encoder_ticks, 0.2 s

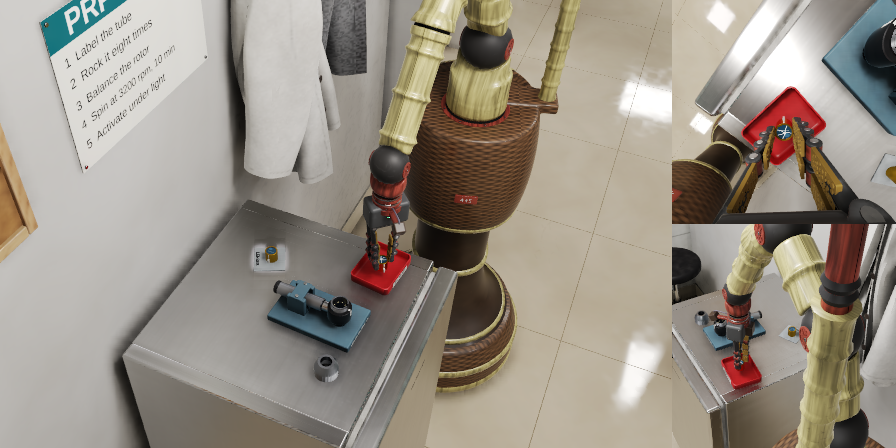R joints 23 18 35 95 0 32 131, 517 -204 62, -1 0 -100, 44 -90 -1, 28. Torso joints 271. Base. Camera 1717 -182 1336, -71 -8 -70, -12 99 2
2308,2247,2445,3132,2049,2418,3539,28,271,0,0,2048

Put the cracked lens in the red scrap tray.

2308,2260,2454,3128,2049,2399,3538,19,271,0,0,2048
